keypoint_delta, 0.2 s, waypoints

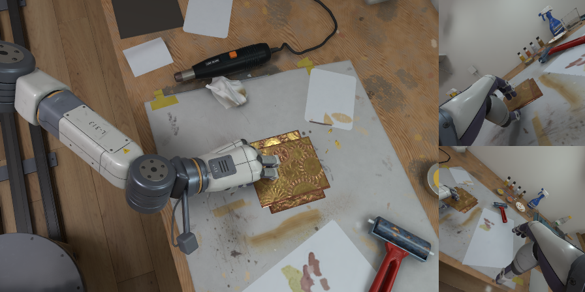R 78 476 -113, 0 100 0, 95 0 31, 96, tips 15 -12 123, 21 106 124, 4 106 125, -13 107 122, -28 104 102. L 114 665 187, 51 85 16, -81 53 -26, 30, tips 15 -24 124, 24 -69 125, 6 -70 125, -10 -40 65, -21 -39 59. Camera 694, 6 94 35, 100 -6 0

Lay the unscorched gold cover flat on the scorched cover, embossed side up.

R500500500 L494501499502497500495503497t500499500i500500500m500500500r500500501l500500501
